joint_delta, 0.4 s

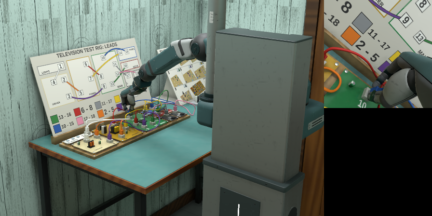R joints -82 83 38 18 -6, 164 783 55, 8 6 -100, 6 100 6, 1, tips 13 36 124, 16 59 125, 7 45 63. Torso joints 695. Base. Camera -1160 -608 698, 71 64 -31, 67 -74 0

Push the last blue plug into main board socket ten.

R500500515477496499t503514496i502486495m500500500 B500500500
